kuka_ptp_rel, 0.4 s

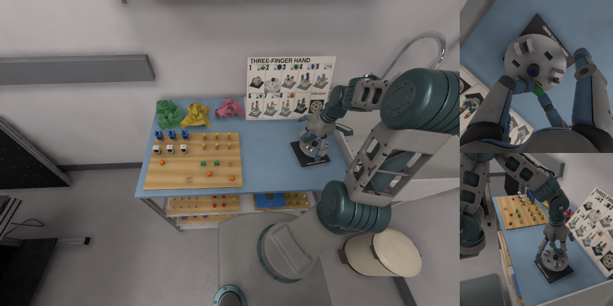R joints 61 -48 12 123 -5 36 -110, 496 -202 97, 17 3 -98, -18 98 0, 15, tips 0 -17 156, 99 0 156, 0 17 156, -97 0 156. Torso joints 591. Base. Head -2 57. Camera 10 161 730, 55 -2 -83, -3 -100 0

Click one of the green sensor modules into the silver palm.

PTP_REL {A1 -1.51, A2 0.86, A3 1.64, A4 -2.59, A5 1.06, A6 3.89, A7 -0.42}
GRIP(0.6)
